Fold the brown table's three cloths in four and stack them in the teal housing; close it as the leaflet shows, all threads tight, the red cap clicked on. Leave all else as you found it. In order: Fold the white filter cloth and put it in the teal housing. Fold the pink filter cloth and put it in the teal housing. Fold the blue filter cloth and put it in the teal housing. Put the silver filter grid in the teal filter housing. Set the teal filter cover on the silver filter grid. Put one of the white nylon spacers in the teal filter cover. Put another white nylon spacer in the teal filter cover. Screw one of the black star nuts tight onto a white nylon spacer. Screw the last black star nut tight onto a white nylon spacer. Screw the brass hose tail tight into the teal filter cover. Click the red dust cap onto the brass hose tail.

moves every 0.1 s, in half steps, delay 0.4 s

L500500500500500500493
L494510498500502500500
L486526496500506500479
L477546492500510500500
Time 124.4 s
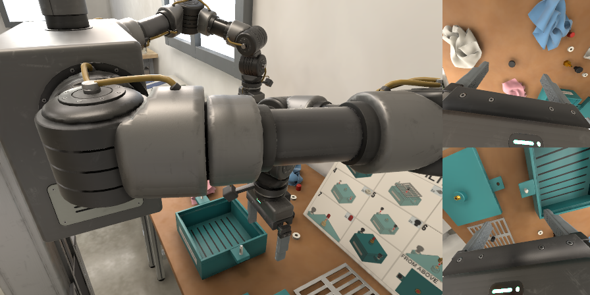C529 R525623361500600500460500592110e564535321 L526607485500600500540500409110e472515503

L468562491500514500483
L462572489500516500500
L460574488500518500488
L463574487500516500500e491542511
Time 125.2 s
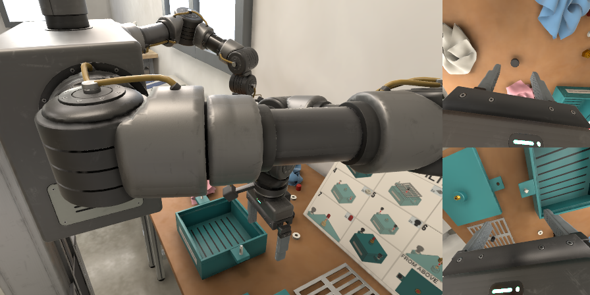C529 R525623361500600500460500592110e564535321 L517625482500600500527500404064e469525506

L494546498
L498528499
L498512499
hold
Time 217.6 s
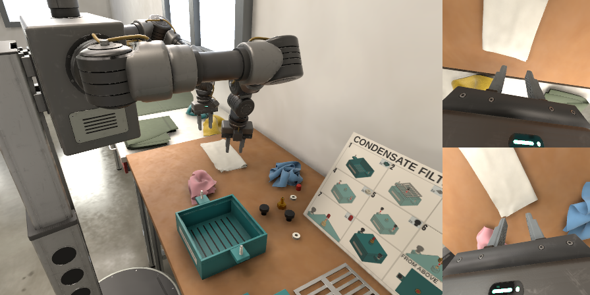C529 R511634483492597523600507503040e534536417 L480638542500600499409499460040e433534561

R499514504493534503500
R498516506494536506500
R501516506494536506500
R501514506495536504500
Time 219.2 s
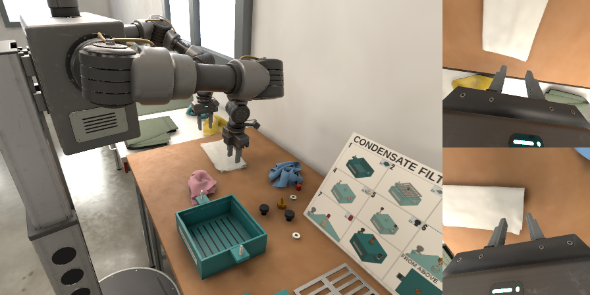C529 R512646488496599512555512417040e527550427 L480638542500600499409499460040e433534561

hold
R500500500500500500500
hold
hold
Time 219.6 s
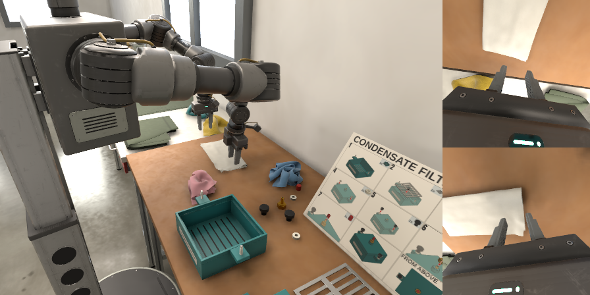C529 R512648488496599510544511411040e526552428 L480638542500600499409499460040e433534561

R500504500500502500500
R498512499500504500500
R498520499500506500500
R498524499500506500500
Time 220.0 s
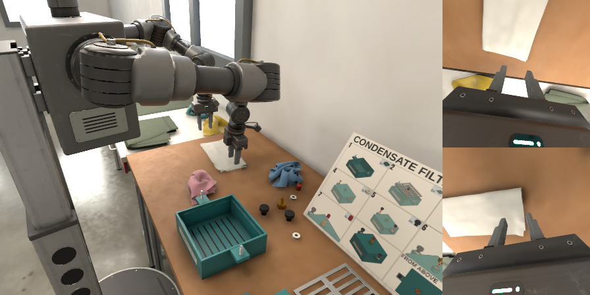C529 R512648488496599510543511411040e526552428 L480638542500600499409499460040e433534561

R498526499500506500500
R499526502500506500500
R497522501500506500500
R498514499
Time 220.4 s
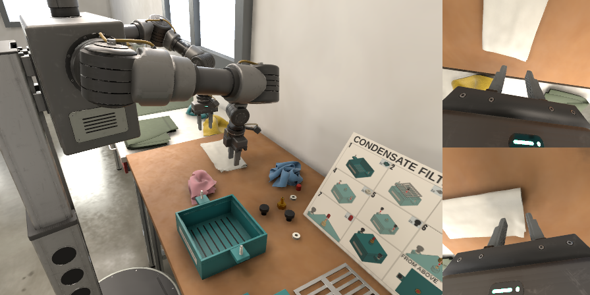C529 R511650488496599510541511410040e525553428 L480638542500600499409499460040e433534561

R500506500
R500502500
hold
R498500499500502500500
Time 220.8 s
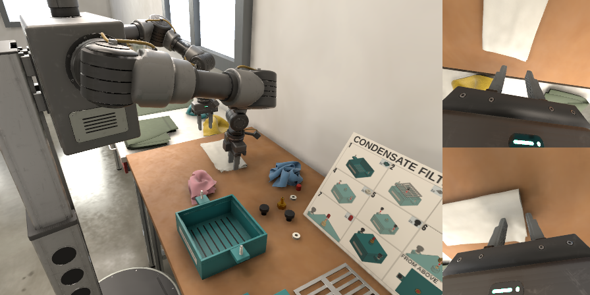C529 R511655488496599510537511408040e524557429 L480638542500600499409499460040e433534561

hold
hold
hold
R500500500
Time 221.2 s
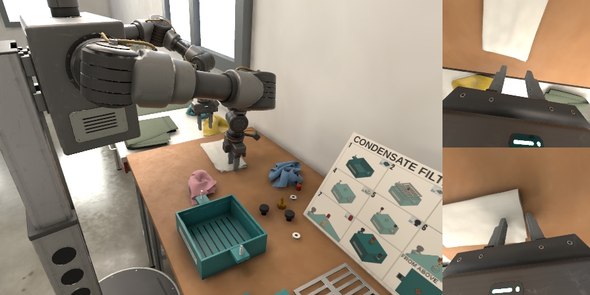C529 R511656488496599510537511408040e524558429 L480638542500600499409499460040e433534561

R500502500
R500504500
R500504500
R500504500
hold
R499504502500500500497
R498504503
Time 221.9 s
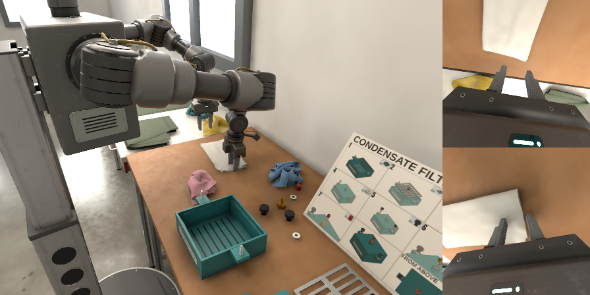C529 R511656488496599510536510407040e523558429 L480638542500600499409499460040e433534561

R498504506
R497502508502500501495
R496502509502500501491
R498502506
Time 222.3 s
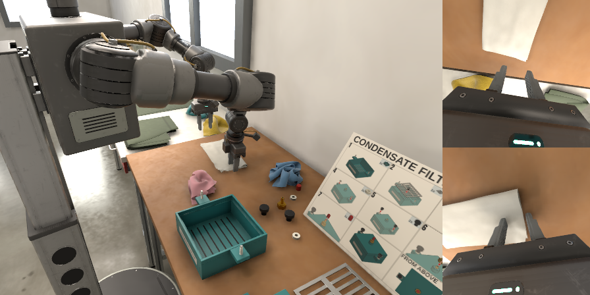C529 R511656488496599509536510407040e523558429 L480638542500600499409499460040e433534561

R498502506500500500495
hold
R497502505502498501495
R496502507
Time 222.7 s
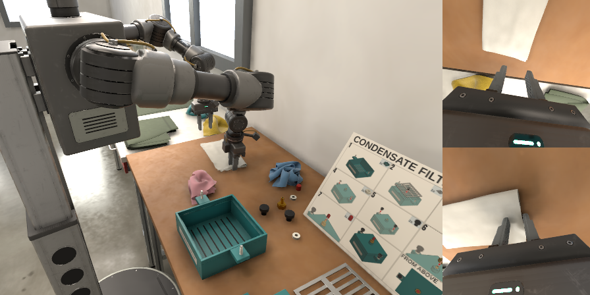C529 R511656489496600509536510407029e522558430 L480638542500600499409499460040e433534561

R497502508503500499495
R497502508
R499502504500500500500
hold
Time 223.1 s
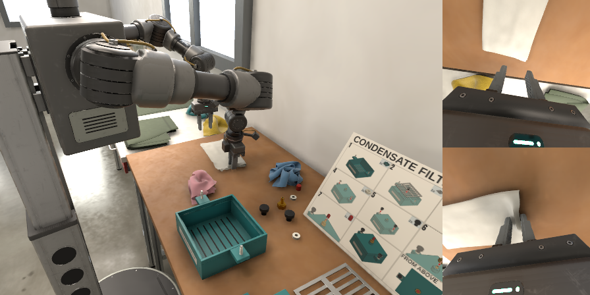C529 R510657490496600509536510407020e522558431 L480638542500600499409499460040e433534561

R499502502
hold
hold
R500502500500500500492
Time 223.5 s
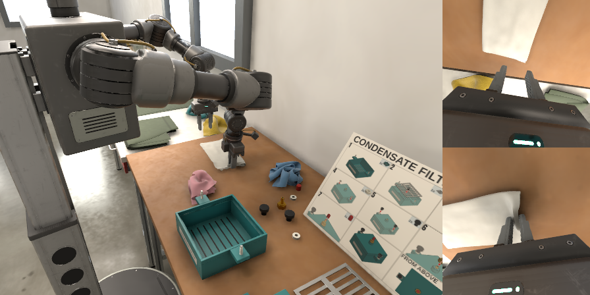C529 R510657491497599510536510407015e521558431 L480638542500600499409499460040e433534561

R500502500500500500492
R500502500500500500493
R500502500500500500495
hold
hold
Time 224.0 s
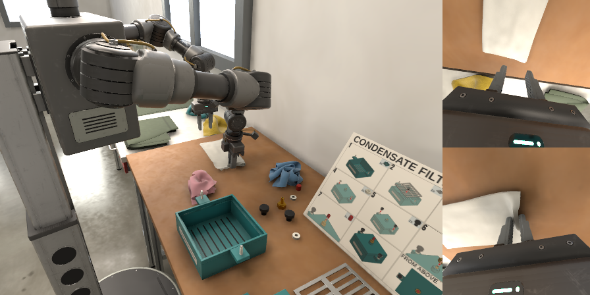C529 R510657491497600509537510407005e521558432 L480638542500600499409499460040e433534561

hold
hold
hold
hold
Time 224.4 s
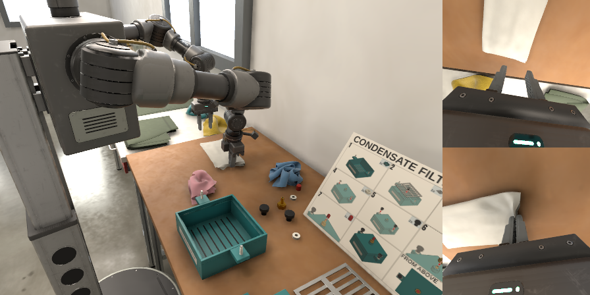C529 R510656491496599509537510408002e521558432 L480638542500600499409499460040e433534561

R500496500
R499490502
R498482503
R498478506
R497474508
R496474507
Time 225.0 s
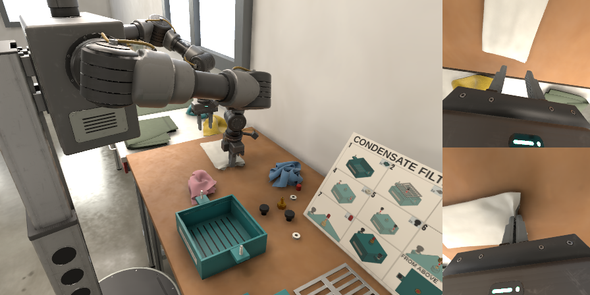C529 R510656491496599509537510408002e521558432 L480638542500600499409499460040e433534561

R496474507
R498476506
R498480506
R498486503
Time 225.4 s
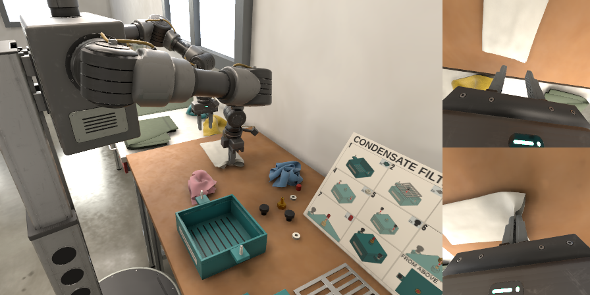C529 R509652492497599509537510407002e521556432 L480638542500600499409499460040e433534561

hold
hold
hold
hold
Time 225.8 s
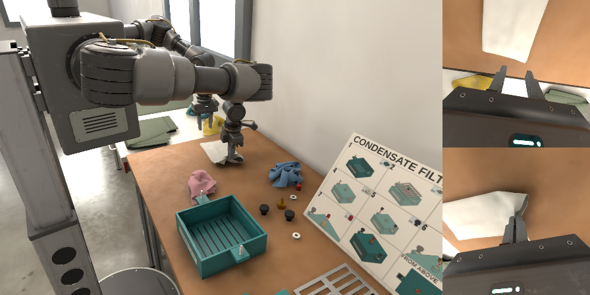C529 R509648494497599509537510407002e522553433 L480638542500600499409499460040e433534561

R498484503
R496466507498500499500
R494446513494500498500
R493436514492500497500
R492430516492500497500e485444531
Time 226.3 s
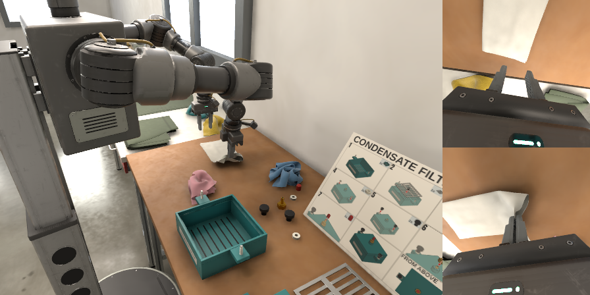C529 R509647494496600509537510407002e522552433 L480638542500600499409499460040e433534561

R493428514492500497500e482428527
R492428512492500497500e481418533
R494428508492502497500e478418526
R495426504494500498500e483420515
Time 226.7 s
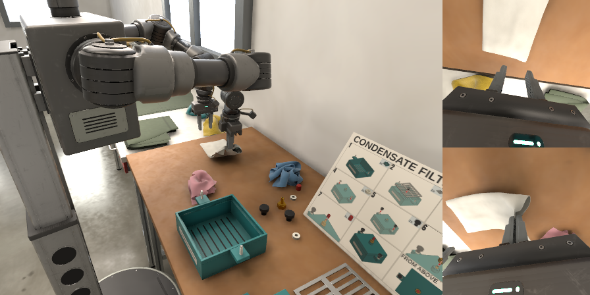C529 R507636496498600506537507407002e521546436 L480638542500600499409499460040e433534561

R497424501496500499500e491430503
R498426496e496438495
R500426493e501442488
R502426489e497432486
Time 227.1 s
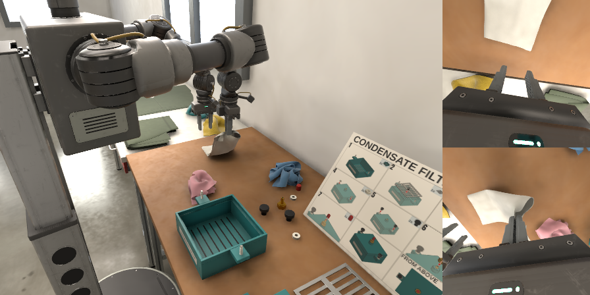C529 R506622499500600501536501407002e517531442 L480638542500600499409499460040e433535561

R501428484e499432480
R502430479500494500500
R502430475500488500500
R503432471500478500500
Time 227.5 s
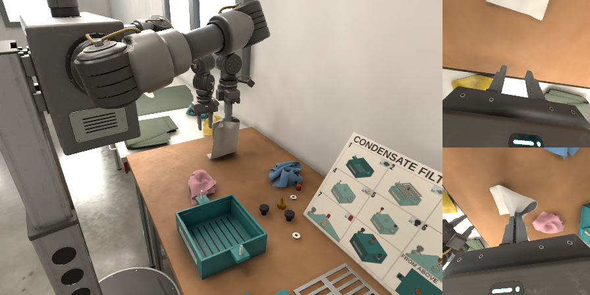C529 R506607498500600500536500407002e516518441 L480638542500600499409499460040e433534561

R502436468498472499500e500438467
R502442465497470501500e494432465
R500448467499472502500e496440466
R499460473499478502500
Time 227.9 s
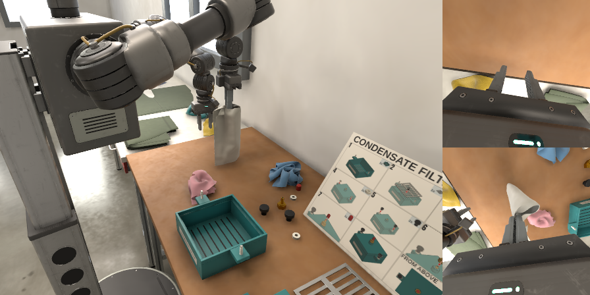C529 R506591493500600501544501410002e517503434 L480638542500600499409499460040e433534561

R502470479500484500500
hold
R502494497
hold
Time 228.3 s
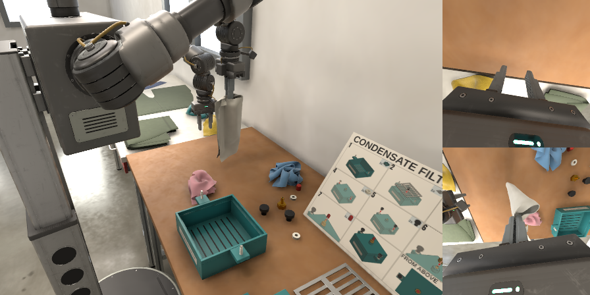C529 R506581487500600500559500419002e516493429 L480638542500600499409499460040e433534561

hold
hold
hold
hold
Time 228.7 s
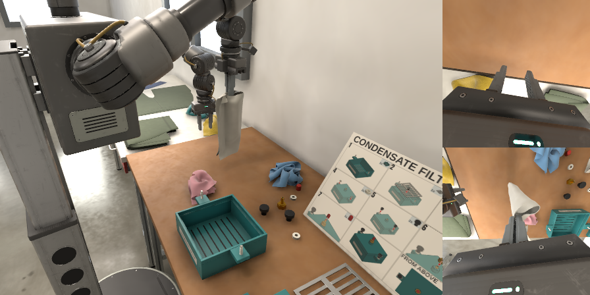C529 R507578485500600500562500422002e517490426 L480638542500600499409499460040e433534561

hold
hold
hold
hold
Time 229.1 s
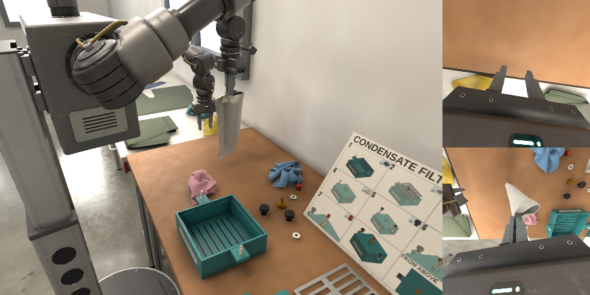C529 R507578485500600500562500422002e517490426 L480638542500600499409499460040e433534561

hold
hold
hold
hold
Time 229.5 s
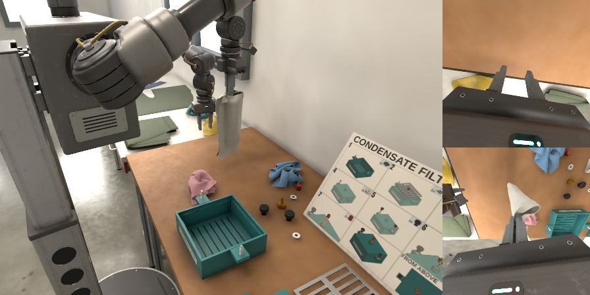C529 R507578485500600500562500422002e517490426 L480638542500600499409499460040e433534561

hold
hold
hold
hold
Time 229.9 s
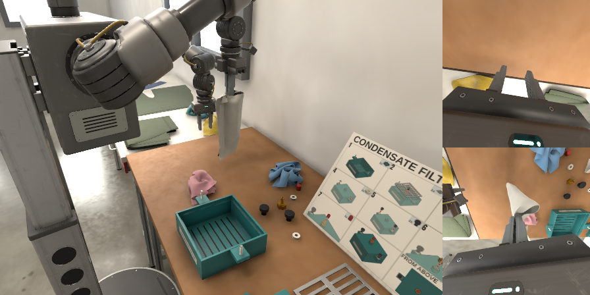C529 R507578485500600500562500422002e517490426 L480638542500600499409499460040e433534561

hold
hold
hold
hold
